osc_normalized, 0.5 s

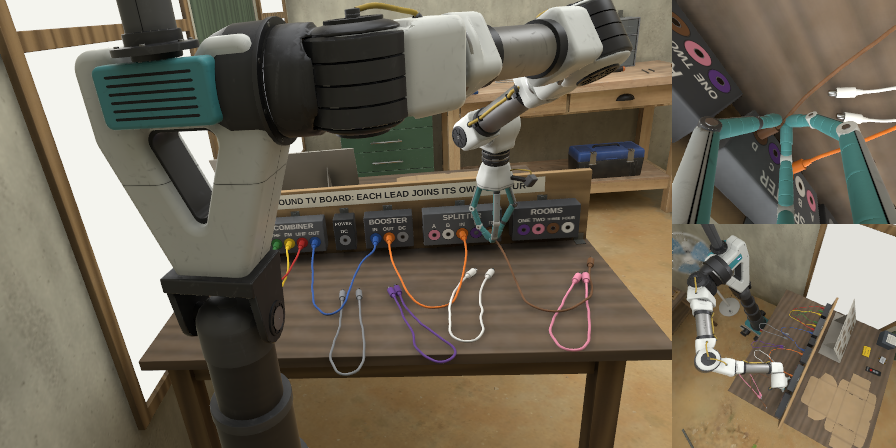R 648 -357 64, 13 2 -99, -60 80 -7, 3, tips 0 -10 198, 5 5 200, -3 5 198. Base. Camera -498 -337 616, 87 29 -40, 27 -96 -11

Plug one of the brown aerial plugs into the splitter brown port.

[-0.011, -0.004, 0.004, 0.000, 0.000, 0.000, 1.00, 0.000, -0.093, 0.028, 0.129, 0.079, 0.043, -0.123, 0.069, 0.044, 0.000, -0.001, -0.001]
